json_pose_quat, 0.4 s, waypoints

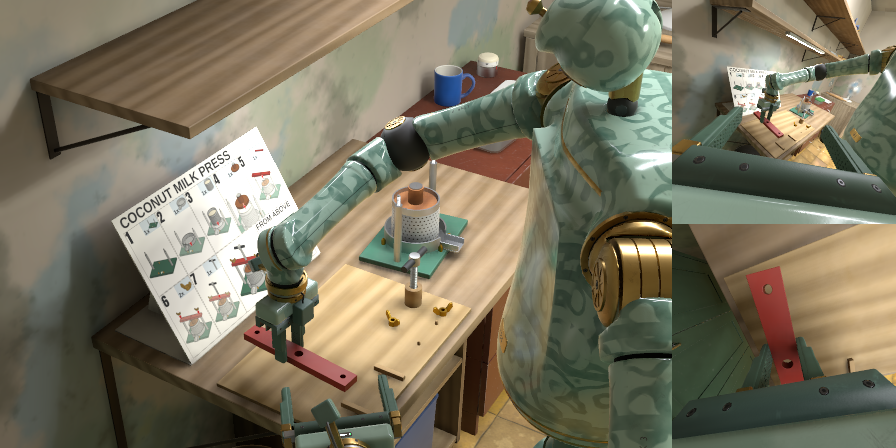R 483 -158 90, 1 0 -100, -57 -82 -1, 34. L 380 225 342, 16 -98 -7, -99 -16 5, 110. Base. Camera 322 1128 1175, 5 -84 -54, -100 -5 -2
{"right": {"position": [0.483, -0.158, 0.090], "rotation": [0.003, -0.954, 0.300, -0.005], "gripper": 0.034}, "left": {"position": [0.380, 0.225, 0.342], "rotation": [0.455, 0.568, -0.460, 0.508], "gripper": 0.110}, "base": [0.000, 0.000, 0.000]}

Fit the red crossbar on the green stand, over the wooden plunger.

{"right": {"position": [0.425, -0.259, 0.180], "rotation": [0.004, -0.885, 0.466, 0.003], "gripper": 0.001}}
